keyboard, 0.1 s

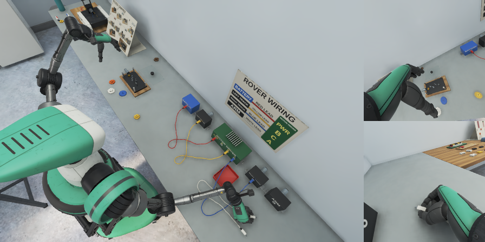R 405 1098 64, 70 71 -7, -10 0 -100, 2, tips 16 35 124, 16 59 126, 7 45 65, -10 42 58, -22 41 53. L -362 677 806, 0 100 0, -66 0 -75, 96, tips 15 12 123, 21 -106 124, 4 -106 125, -13 -107 122, -28 -104 102. Base. Camera 1911, 3 86 51, 100 -3 0

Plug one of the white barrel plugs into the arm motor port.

R> q1 x2
